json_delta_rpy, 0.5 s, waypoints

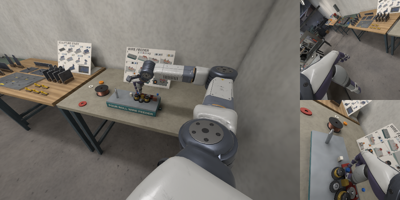R 507 -507 85, 0 -2 -100, 94 -35 1, 9, tips 15 30 124, 16 64 125, 7 45 63, -10 43 56, -22 42 51. L 515 366 574, 0 0 -100, -100 0 0, 96, tips 15 12 123, 21 -106 124, 4 -106 125, -13 -107 122, -28 -104 102. Base. Head -55 40. Camera 100 -69 507, 45 -63 -64, -81 -58 0

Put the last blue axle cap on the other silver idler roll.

{"right": {"position": {"x": -2.6, "y": -6.7, "z": 9.1}, "grip": 0.11, "thumb": {"thumb_x": 0.0, "thumb_y": -2.0, "thumb_z": 0.0}, "index": {"index_x": -0.1, "index_y": 0.8, "index_z": 0.0}, "middle": {"middle_x": 0.0, "middle_y": -2.6, "middle_z": 7.8}, "ring": {"ring_x": 0.1, "ring_y": -2.3, "ring_z": 6.1}, "little": {"little_x": 1.1, "little_y": -2.7, "little_z": 6.7}}, "left": {"position": {"x": -0.1, "y": 0.0, "z": 0.1}}, "base": {"forward": 0.1, "left": -0.2, "turn_left": 0.0}, "head": {"pan": 0.1, "tilt": -0.1}}
